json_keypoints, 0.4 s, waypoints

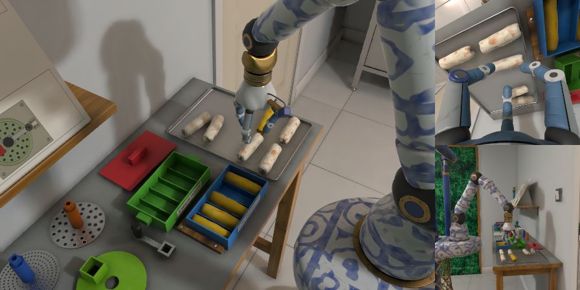R 438 -144 91, 1 1 -100, 78 63 1, 50, tips 0 -33 147, 29 16 146, -29 16 146. Base. Camera 143 491 754, 37 -59 -72, -85 -52 -1
{"arm": {"points": [437.2, -144.4, 211.1, 410.9, -165.7, 90.7, 465.6, -121.5, 91.5], "thumb": [0.0, -32.9, 147.1], "index": [29.4, 16.4, 146.4], "middle": [-28.7, 16.3, 146.1]}, "base": [0.0, 0.0, 0.000]}

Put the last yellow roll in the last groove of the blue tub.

{"arm": {"points": [456.1, -238.4, 190.1, 422.5, -245.9, 69.8, 491.9, -232.4, 70.3], "thumb": [0.0, -33.0, 147.1], "index": [29.5, 17.0, 146.5], "middle": [-28.9, 16.4, 146.1]}, "base": [-0.1, 0.0, 0.000]}
